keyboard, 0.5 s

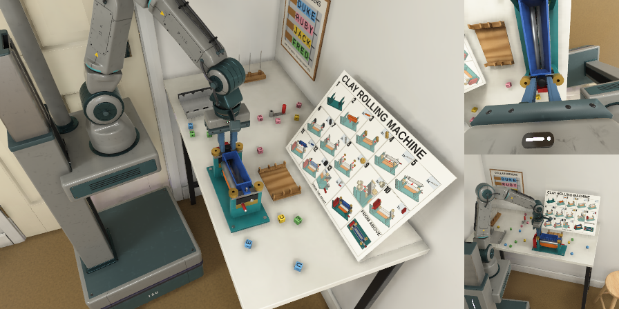R -13 671 689, 0 100 0, -95 0 -32, 21. Camera 796, 0 72 70, 100 0 0

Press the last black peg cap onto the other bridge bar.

> a1 r18
